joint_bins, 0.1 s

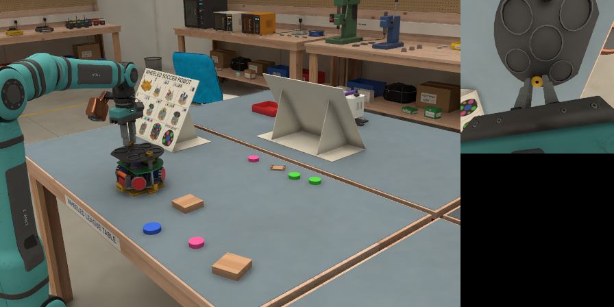R joints -37 -3 105 0 78 -75, 513 338 143, 0 0 -100, -93 -37 -1, 21. Base. Camera -100 -1189 670, 52 78 -34, 82 -57 -4

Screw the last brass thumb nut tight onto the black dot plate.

128 128 128 128 128 169 0 128 128 128
